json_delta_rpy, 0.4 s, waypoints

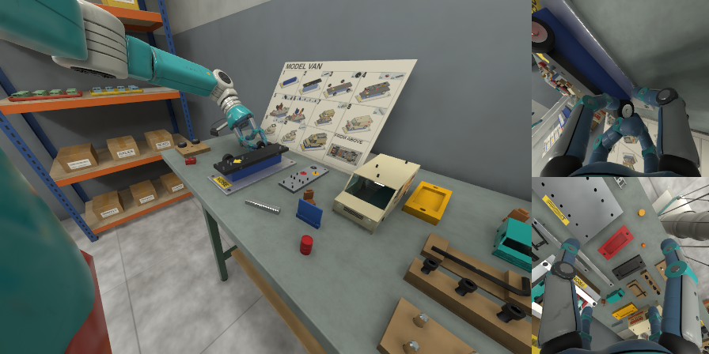R 354 -276 254, 0 0 -100, 0 100 0, 126, tips 0 -73 123, 72 0 123, 0 72 123, -72 0 123. L 504 414 50, 3 -71 -70, -3 70 -71, 0, tips 0 30 123, 10 0 119, 0 17 79, -28 0 125. Base. Head 42 32. Camera 143 59 251, 64 56 -53, 66 -75 0

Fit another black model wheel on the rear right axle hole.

{"right": {"position": {"x": 0.1, "y": -0.1, "z": 0.0}, "ring": {"ring_x": 0.1, "ring_y": 0.0, "ring_z": 0.0}}, "left": {"position": {"x": -0.1, "y": -1.7, "z": -0.5}, "rotation": {"roll": -0.1, "pitch": 0.0, "yaw": -0.1}, "thumb": {"thumb_x": 0.0, "thumb_y": 0.1, "thumb_z": 0.0}, "index": {"index_x": -8.1, "index_y": 0.0, "index_z": -4.1}, "middle": {"middle_x": 0.0, "middle_y": 0.1, "middle_z": 0.2}, "ring": {"ring_x": 12.0, "ring_y": 0.0, "ring_z": -3.8}}}
